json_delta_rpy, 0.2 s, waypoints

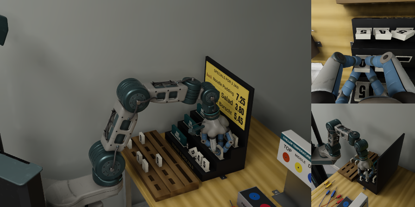R 530 -401 113, 14 -19 -97, 98 15 11, 19, tips 0 -19 156, 19 0 156, 0 19 156, -20 0 156. Base. Camera -805 -851 1101, 76 42 -49, 49 -87 0

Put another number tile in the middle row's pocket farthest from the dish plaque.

{"arm": {"position": {"x": 1.0, "y": -0.5, "z": -6.1}, "rotation": {"roll": -0.5, "pitch": -0.1, "yaw": 0.0}, "grip": 0.03, "thumb": {"thumb_x": 0.0, "thumb_y": 5.1, "thumb_z": -2.4}, "index": {"index_x": -10.8, "index_y": 0.0, "index_z": -5.6}, "middle": {"middle_x": 1.0, "middle_y": -9.0, "middle_z": -4.0}, "ring": {"ring_x": 8.1, "ring_y": 0.0, "ring_z": -3.4}}}
